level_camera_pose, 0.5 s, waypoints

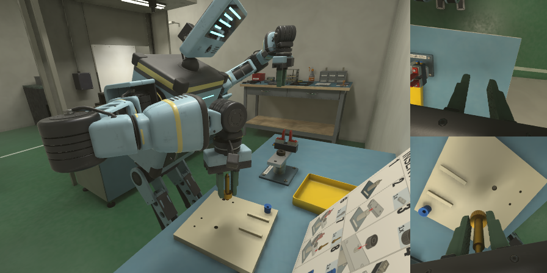R 45 330 473, 0 100 0, -96 0 -26, 25. L 348 120 1002, 0 100 1, 68 -1 74, 28. Base. Camera 434, -1 34 94, 100 4 0
R511583368500600500404500474025 L587530500500600501568499574028 B500500500

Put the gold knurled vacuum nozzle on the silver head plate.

R521579378500600501463501407020 L587530501
